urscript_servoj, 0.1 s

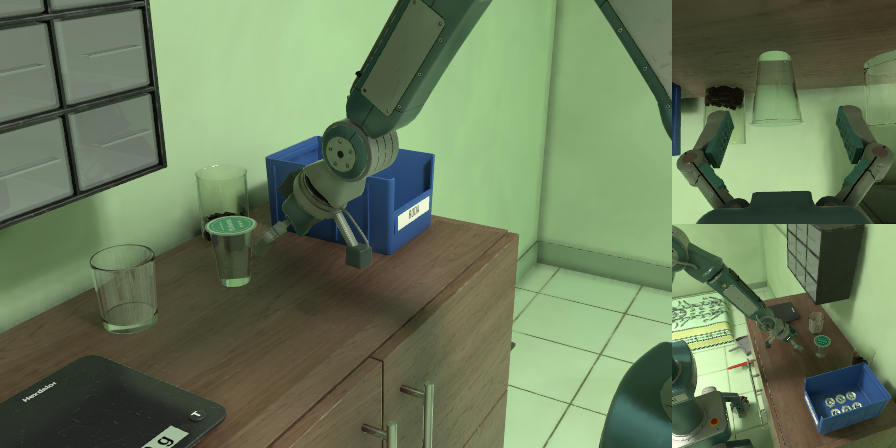R joints 8 30 117 0 -8 1, 588 -84 90, 65 -10 -75, 16 99 1, 70. Camera 77 693 489, 44 -81 -38, -88 -47 -2
servoj([0.1482, 0.5302, 2.0406, -0.0025, -0.1476, 0.0136])
rq_move(1)

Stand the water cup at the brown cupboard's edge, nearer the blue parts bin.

servoj([0.1536, 0.5731, 2.0193, -0.0018, -0.3610, 0.0053])
